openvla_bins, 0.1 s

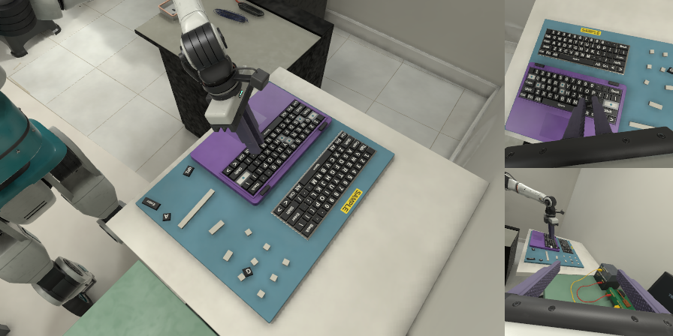R -414 255 372, 94 -18 30, 35 61 -71, 128. L 8 -53 749, 34 56 76, -29 83 -48, 16. Base. Camera 1559, -2 -51 -86

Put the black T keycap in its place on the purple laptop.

128 128 128 128 128 128 255 132 125 129 128 121 114 28 128 128 128
